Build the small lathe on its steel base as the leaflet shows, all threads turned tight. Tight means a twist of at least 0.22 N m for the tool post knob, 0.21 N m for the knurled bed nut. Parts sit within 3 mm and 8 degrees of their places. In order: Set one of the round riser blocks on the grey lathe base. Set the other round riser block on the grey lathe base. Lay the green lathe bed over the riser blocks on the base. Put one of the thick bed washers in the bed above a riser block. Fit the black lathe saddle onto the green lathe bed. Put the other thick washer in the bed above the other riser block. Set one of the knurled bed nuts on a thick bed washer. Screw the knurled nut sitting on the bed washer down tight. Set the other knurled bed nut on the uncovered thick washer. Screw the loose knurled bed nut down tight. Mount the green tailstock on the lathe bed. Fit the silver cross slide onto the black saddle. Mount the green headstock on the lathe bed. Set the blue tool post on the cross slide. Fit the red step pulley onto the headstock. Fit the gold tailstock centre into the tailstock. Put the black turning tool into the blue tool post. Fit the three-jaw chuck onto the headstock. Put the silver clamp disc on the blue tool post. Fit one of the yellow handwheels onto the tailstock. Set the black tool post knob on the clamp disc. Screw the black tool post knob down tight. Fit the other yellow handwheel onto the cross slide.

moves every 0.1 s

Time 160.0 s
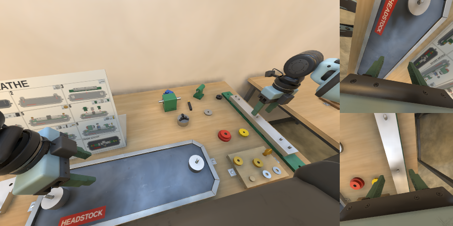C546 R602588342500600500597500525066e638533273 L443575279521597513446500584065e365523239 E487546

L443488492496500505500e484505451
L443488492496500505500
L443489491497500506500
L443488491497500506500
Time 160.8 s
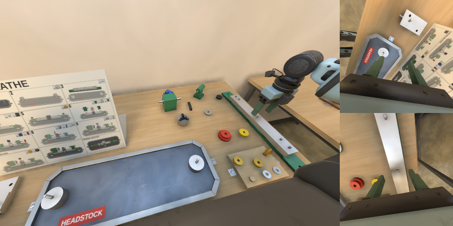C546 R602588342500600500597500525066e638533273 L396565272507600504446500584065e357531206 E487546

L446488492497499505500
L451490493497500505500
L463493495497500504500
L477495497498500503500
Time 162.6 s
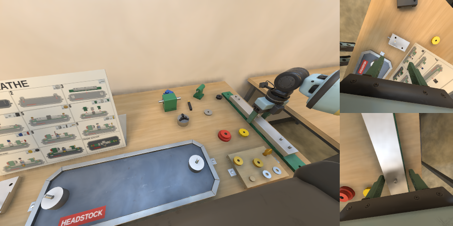C546 R604601342500600500597500524066e638536273 L376560269500600500446500584065e358533200 E487546

R500500500500500500460
R500500500500500500460
R500500500500500500460
R501500501500500500460
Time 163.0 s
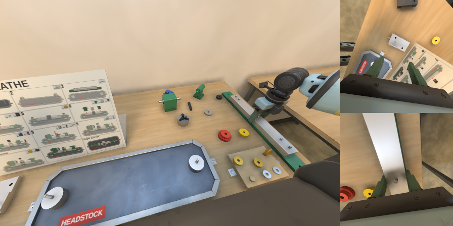C546 R604601342500600500597500524048e638536273 L376560269500600500446500584065e358533200 E487546

R500500501500500500490
R500500501500500500490
R500500501500500500490
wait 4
R501498501
R501496501
R501491500
R500484500
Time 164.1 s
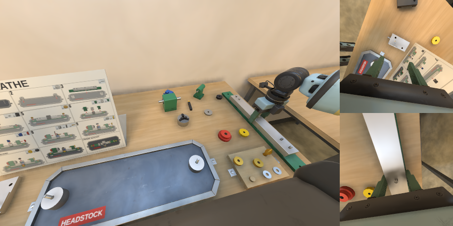C546 R604601342500600499597500524048e638536273 L376560269500600500446500584065e357533199 E487546

R499476501
R497470501e501492500
R495464499501501500500e500491499
R492466498501503500500e500493500
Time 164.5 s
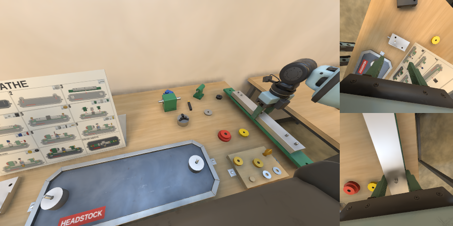C546 R603592342500600499597500523048e638534272 L376560269500600500446500584065e357533199 E487546

R488471497501505500500e499495502
R483476495501507500500e497495503
R478477494500508500500e496494506
R473478493500510500500e494492508
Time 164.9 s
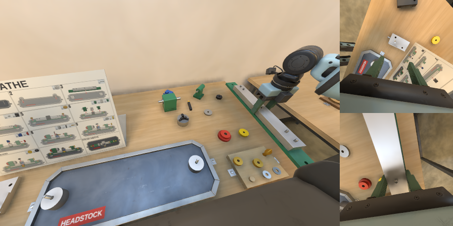C546 R597584340500600500599500512048e637532274 L376560269500600500446500584065e357533199 E487546

R468481492500512500500e494493510
R464482491500514500500e492492512
R459485489500516501500e489490515
R455487488500517501500e487491518
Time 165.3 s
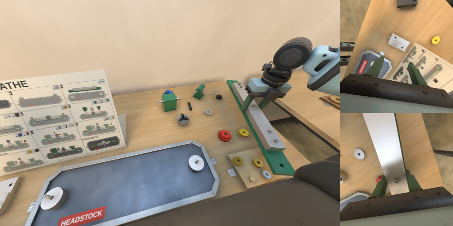C546 R582579337500600500599500489048e633529279 L376560269500600500446500584065e357533199 E487546

R451489487499518500500e483491522
R448491487499520500500e479489525
R447492487499521500500e477487525
R447491486500521501500e473484525
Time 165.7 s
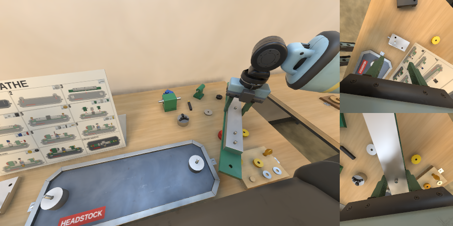C546 R560577332500600500591500458048e625525289 L376560269500600500446500584065e357533199 E487546

R448491486500520500500e471485525
R450491487500519500500e468488525
R453492488499518500500e466487523
R456492489499517501500e466487520
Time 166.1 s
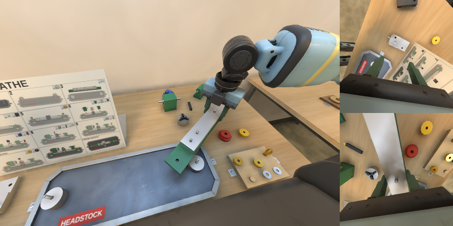C546 R539576327501600500573500432048e611519300 L376560269500600500446500584065e357533199 E487546

R459492490500516501500e468489517
R461492491500516501500e468490515
R463492492500515500500e468489513
R465492492500513500500e469490511
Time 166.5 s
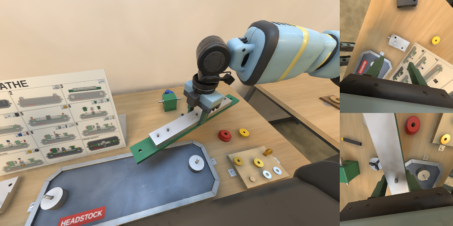C546 R522575323500600500554500416048e598515307 L376560269500600500446500584065e357533199 E487546

R469493492500512500500e472492509
R471493492500511501500e474493507
R474492493500510501500e476492505
R476493494500509500500e478493504
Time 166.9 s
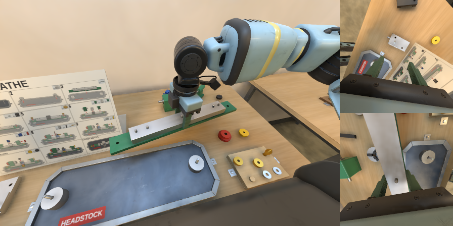C546 R509575320500600500538500407048e586513311 L376560269500600500446500584065e358533199 E487546

R479492495500508500500e480494503
R482493495500507501500e483495502
R485493495500506501500e486495501
R487493496500505500500e487496501
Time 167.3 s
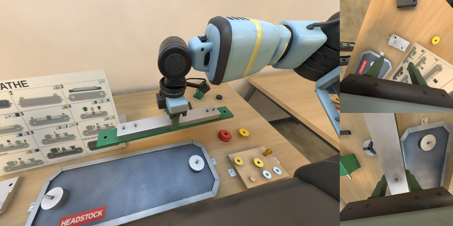C546 R502574318500600500527500404048e578512312 L376560269500600500446500584065e358533199 E487546

R490493497500504500500e488495500
R492493498e492494499
R495494498500501501500e494498500
R497494498500501500500e497499500
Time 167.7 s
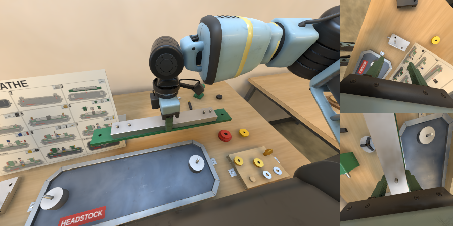C546 R497574317500600500522500402048e575511313 L376560269500600500446500584065e358533199 E487546

R499493499e497496499
Re499497499
hold
hold
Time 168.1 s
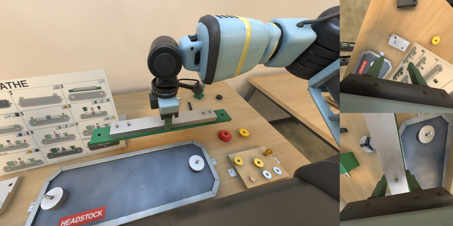C546 R497574317500600500521500402048e574511313 L376560269500600500446500584065e358533199 E487546

hold
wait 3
R500493498
hold
hold
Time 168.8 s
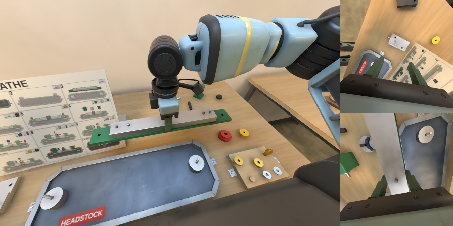C546 R497574317500600500521500402048e574511313 L376560269500600500446500584065e358533199 E487546

R500494500
B498501500
B491504500
B480510500
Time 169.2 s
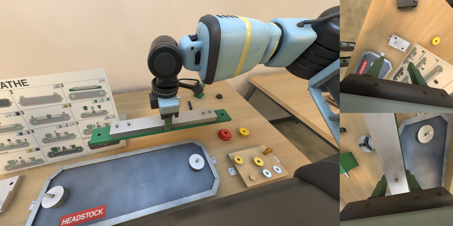C546 R497574317500600499521499402048e574511312 L376560269500600499446501584065e358533199 E487546

B469515500
B460520500
B452524500
B447526500
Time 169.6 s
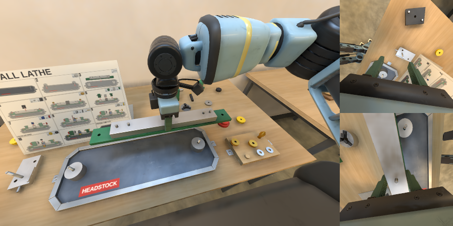C546 R497574317500600500521500402048e575511315 L376560269500600500446501584065e358533202 E487546

B443528500
B441529501
B440530501
B442529500
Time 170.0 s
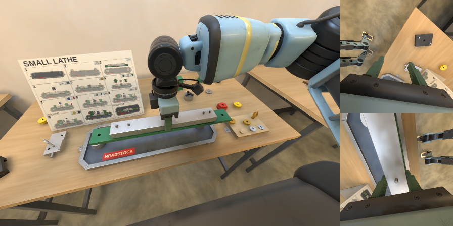C546 R497574317500600500521500402048e575511316 L376560269500600500446500584065e359533203 E487546

B446527500
B452524500
B459520500
B469515500
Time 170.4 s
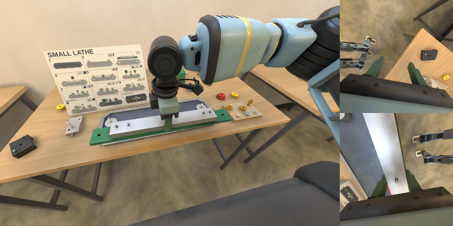C545 R497573317500600500521500402048e575511315 L376560269501600500446500584065e358533202 E487546

B478511500
B488506500
hold
hold
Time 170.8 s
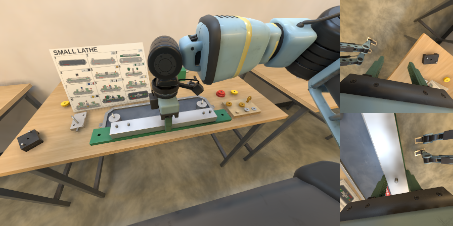C546 R497574317500600500521500402048e574511313 L376560269500600500446500584065e358533200 E487546

hold
hold
hold
R499494500 L504500506500497500500
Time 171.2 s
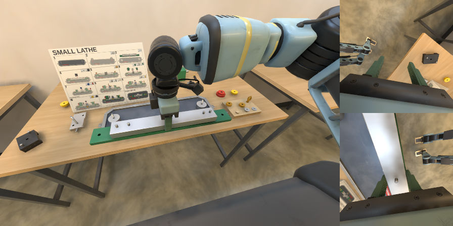C546 R497574317500600500521500402048e574511313 L376560269500600500446500584065e358533200 E487546

R499494504 L510500517500494500500
R499494509 L518499530500491500500
R498494512 L524499539500487500500
R496495515 L527499544500485500500
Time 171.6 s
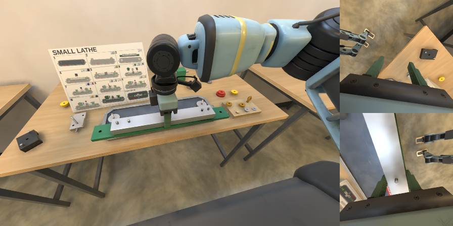C546 R496574321500600500522500402048e573512313 L384560283500600500433500574065e358529212 E487546

R495495519 L527499546500485500500
R494494524 L528499547501485500500e511485547
R494494528 L527499545501484500500
R493494530 L527498545501484500500
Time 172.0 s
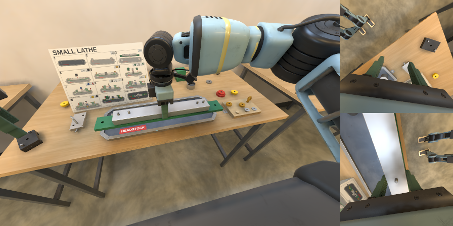C546 R494574332500600500522500402048e569514314 L396560303500600500417500557065e362523233 E487546

R493495530 L527499545500485499500
R493495528501501501500 L527499545501485499500
R493496526e486503501 L527499544501485500500
R494497523e485503501 L527499543501485500500
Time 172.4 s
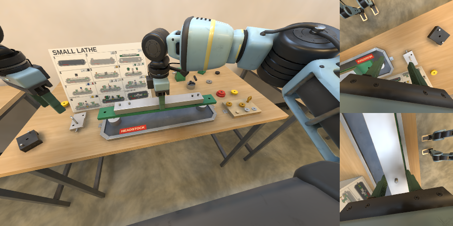C546 R491575345500600500521500402048e564517315 L408560323500600500407500537065e373520253 E487546

R495498520e487502500 L525499541500486500500
R496499516e487503501 L520499533500489500500
R497501512e490504501 L514499522501492500500
R498502507e495503500 L507499511501496500500
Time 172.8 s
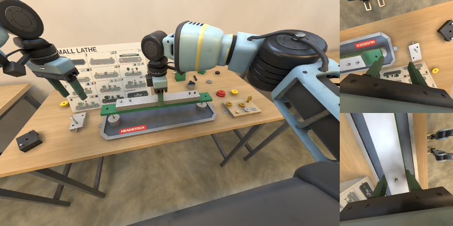C546 R489578351500600500521500402048e558520315 L415560336500600500402500522065e384518265 E487546

R499501503e497502501
R500501500e498501501 L500499500
R500498499e499499500 L500499499
R500496499e499498500
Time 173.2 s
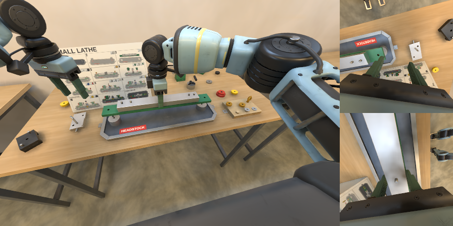C546 R489581352500600500521500402048e558521315 L416560337500600500402500522065e385518267 E487546

Re499497500
hold
hold
hold
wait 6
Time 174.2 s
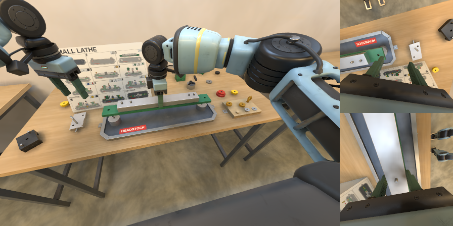C546 R489581352500600500521500402048e558521315 L416560336500600500402500522065e385518267 E487546

R499498502500500499500
R498502505500499498500 L501498498
R498505504
R499503502 L500499499
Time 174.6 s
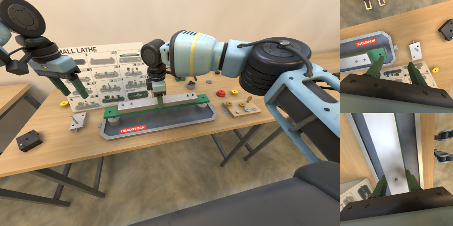C546 R489585354502600500522499402048e555523315 L416559336500600500402500522065e385518266 E487546

R500501500
R501500499
hold
hold
hold
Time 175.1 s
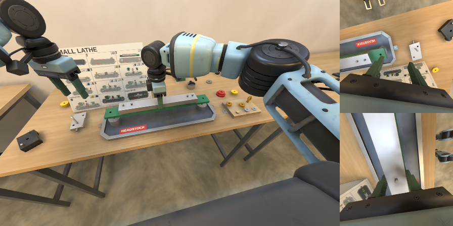C546 R489585354502600501522500402048e555524316 L416560336500600500402500522065e385518267 E487546

hold
R500499499
R500497499
hold
R500497498
R501497498
R502497497
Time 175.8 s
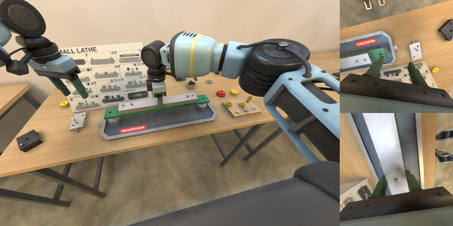C546 R489585354502600501522500402048e555524316 L416560336500600500402500522065e385518267 E487546

R502497498
R502497500
hold
R501497502
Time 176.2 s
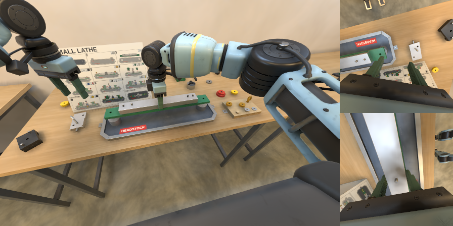C546 R489585354502600500522500402048e556524316 L416559336500600500402500522065e385518267 E487546

hold
R500497503
R499497502
R498497502
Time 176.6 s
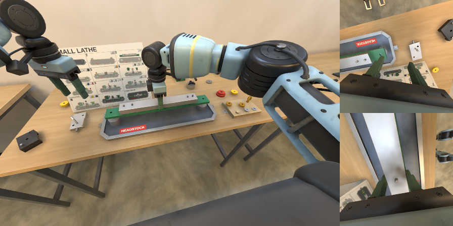C546 R489586354502600500522499402048e555524316 L416560336500600500402500522065e385518267 E487546

hold
R498490498501500500500
R498490497
hold
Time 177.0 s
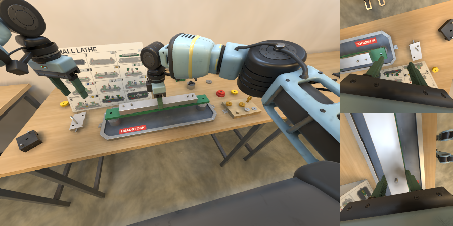C546 R489586354503600501522500402048e554524316 L416559336500600500402500522065e385518267 E487546

R499493497
R499492496
R499492497e502496499
R500492499e499497500
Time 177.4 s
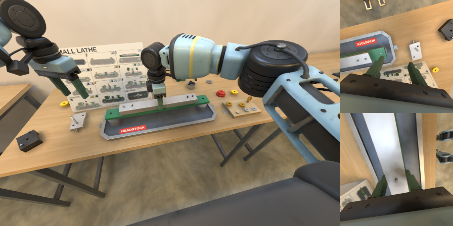C546 R489587354503600501522500402048e555524316 L416560337500600500402500522065e385518267 E487546

Re499497500
hold
hold
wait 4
R500492499
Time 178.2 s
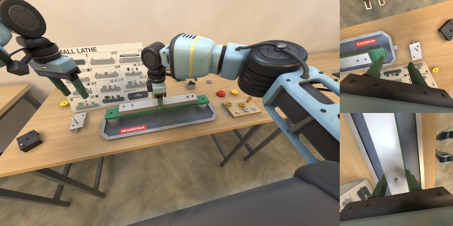C546 R489586354502600500522500402048e555524316 L416560336500600500402500522065e385518267 E487546

hold
hold
R500494499
hold
R500495499
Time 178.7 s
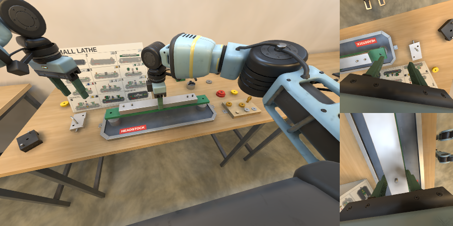C546 R489586354502600500522500402048e555524316 L416560336500600500402500522065e385518267 E487546

R500497499
R500497499
hold
hold
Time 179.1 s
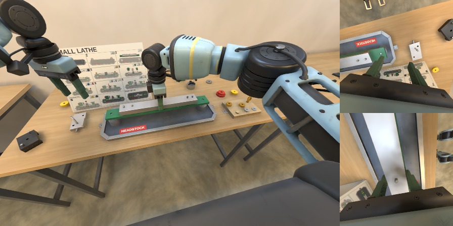C546 R489587354502600500522500402048e555525316 L416560336500600500402500522065e385518267 E487546

R500499499
R500504499e498502501
R500507499e500502500
R500504499e500501500
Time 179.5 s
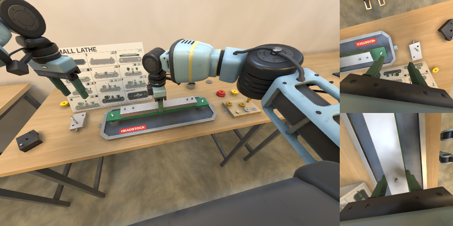C546 R489591354502600500522500402048e555526316 L416560336500600500402500522065e385518267 E487546

R500500498e501500500
R500497498e500500500
R500495499e500500500
Re499498500
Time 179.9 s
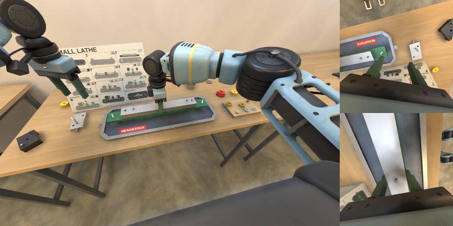C546 R489592354502600500522500402048e555527316 L416560336500600500402500522065e385518267 E487546

hold
hold
hold
R500500499500500500513
R500499499
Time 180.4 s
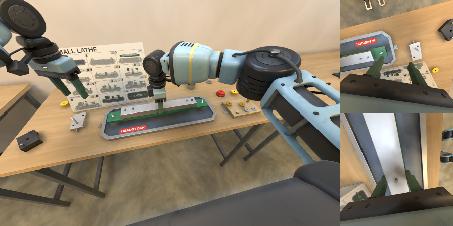C546 R489592354502600500522500402049e555527316 L416560336500600500402500522065e385518267 E487546

hold
hold
R501501500 L500500499
R501492500 L502500490
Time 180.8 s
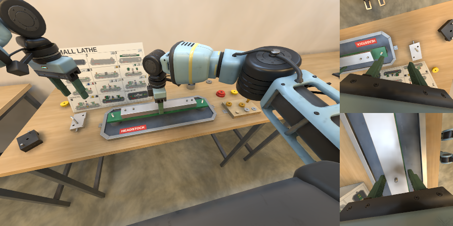C546 R489592354502600500522500402061e555527316 L416560336500600500402500522065e385518267 E487546

R501481499e501487498 L505499478e487496485
R505475499 L508499463
R513475500500500500481 L510499452500499500500
R530479502 L511500449
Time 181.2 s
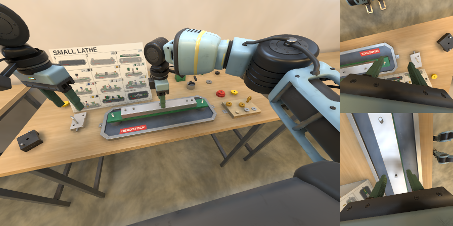C546 R493582355502600500522500402047e558522316 L420560319500600501402500521065e377518258 E487546

R545485502 L511500454
R554491502500499500500e550492496 L509500466
R555495503e550494493 L506499479e494497489
R555498503e548498491 L502500489
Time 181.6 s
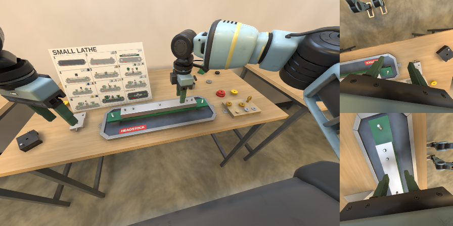C546 R515578355502600501523500403042e578518314 L423559306500600501402500521065e372518250 E487546

R555499503e546501489
R555500503500499500500e544502487
R555499503e542503485
R555499503e540504483
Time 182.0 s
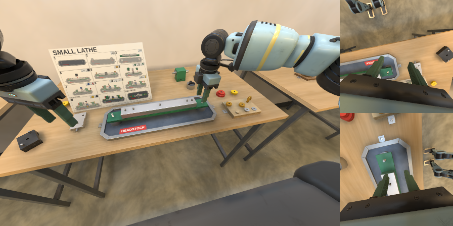C546 R539578356501600501524500403042e597519309 L423560306500600500402500521065e371517250 E487546

R555500503e537505482
R555500503500499500500e536506480
R556501503e532504480
R555500503
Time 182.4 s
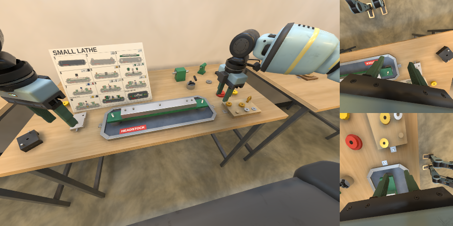C546 R563578357501600501525500403042e612522300 L423560306500600500402500521065e371518250 E487546

R555500503
R555500503500500501500
R555501503
R555503503500499500500
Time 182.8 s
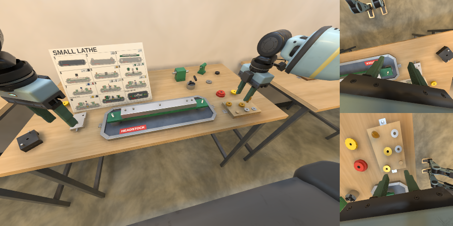C546 R587578358500600500525500403042e623525291 L422560306500600500402500521065e371518250 E487546

R555506503e515503484
R553512503
R547516503
R533521502
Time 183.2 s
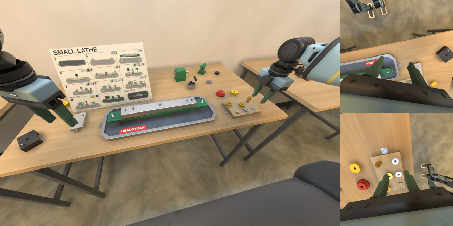C546 R608584359500600500526500403042e629528285 L422560306500600500402500521065e371518250 E487546

R518521501
R506515501
R502507500
hold
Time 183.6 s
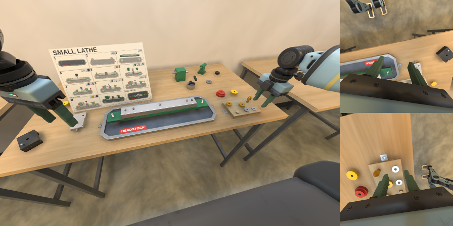C546 R611589359500600500526500403042e630530284 L423560306500600500402500521065e371518250 E487546

hold
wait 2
R499500501
L500500501
R500501501 L500500502
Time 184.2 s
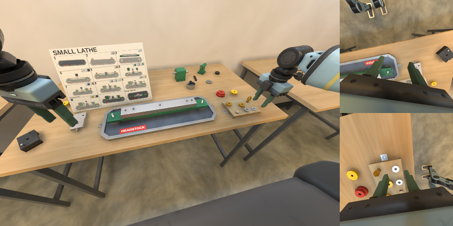C546 R611589360500600500526500403042e630530285 L423560306500600500402500521065e371518250 E487546

hold
hold
hold
R500506501500499500500
R501514502
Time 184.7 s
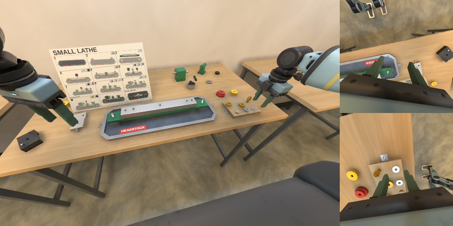C546 R611590360500600500526500404042e630531285 L423560307500600500402500521065e372518250 E487546

R501521502
R501524501
R501521500
R500514500
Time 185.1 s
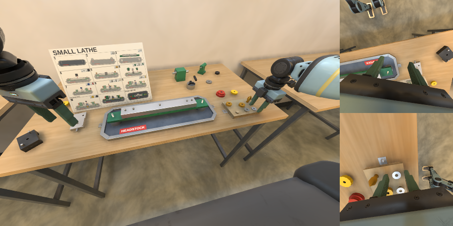C546 R611599360500600500527500404042e629533286 L423560307500600500402500521065e371518250 E487546

R500507500
hold
R500505500500500501460
R500505500500500501460
